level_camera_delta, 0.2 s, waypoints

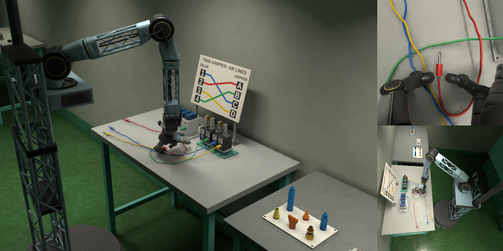R -120 1099 2126, -13 85 50, 83 -19 53, 24, tips 0 -25 158, 30 125 156, 0 22 160, -30 125 157. Base. Camera 1116, 0 41 91, 100 0 0

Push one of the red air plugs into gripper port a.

R500506500500501500501t500500500i500500500m500500500r500500500 B500500500
